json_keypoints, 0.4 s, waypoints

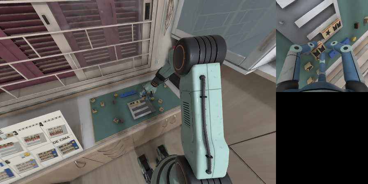R 469 -53 82, 14 46 -88, 84 42 35, 29, tips 0 -23 147, 17 10 145, -22 14 147. Base. Camera 49 179 685, 60 -26 -75, -40 -92 0
{"arm": {"points": [452.5, -107.8, 187.4, 448.4, -63.1, 73.4, 489.5, -42.7, 90.5], "thumb": [0.0, -22.7, 146.7], "index": [16.7, 9.6, 145.0], "middle": [-21.6, 13.5, 146.5]}, "base": [0.0, 0.0, 0.000]}

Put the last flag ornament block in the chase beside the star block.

{"arm": {"points": [446.0, -100.3, 171.1, 446.5, -51.2, 60.2, 474.6, -36.1, 72.3], "thumb": [0.0, -19.3, 145.2], "index": [16.6, 9.5, 144.9], "middle": [-18.5, 8.9, 144.7]}, "base": [0.1, 0.0, 0.000]}
